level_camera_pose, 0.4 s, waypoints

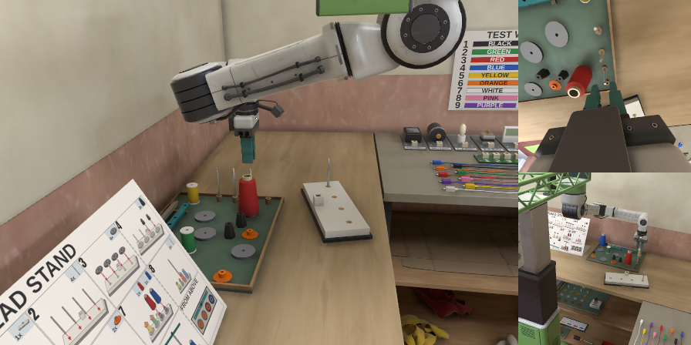R -45 400 1097, 0 100 0, 18 0 98, 20. Base. Camera 548, -2 38 93, 100 4 0
R489600524500600500518500598020 B500500500

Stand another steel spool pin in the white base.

R489615525
